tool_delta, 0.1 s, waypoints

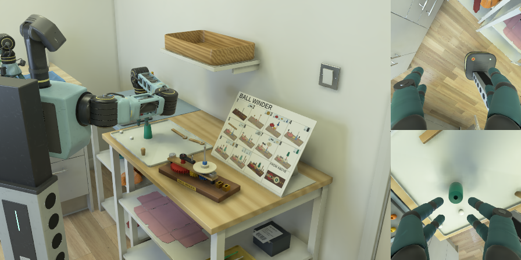R -244 728 1793, 0 100 1, 8 1 -100, 43, tips 19 -29 131, 19 29 131, -19 29 131, -19 -30 131. L -799 574 1745, 0 100 0, 94 0 -34, 112, tips 19 66 131, 19 -66 131, -19 -66 131, -19 66 131. Base. Camera 1620, 0 40 92, 100 0 0

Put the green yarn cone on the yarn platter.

R500500515500500501499i500500500m500500500r500500500 L500501500500500500500 B500500500
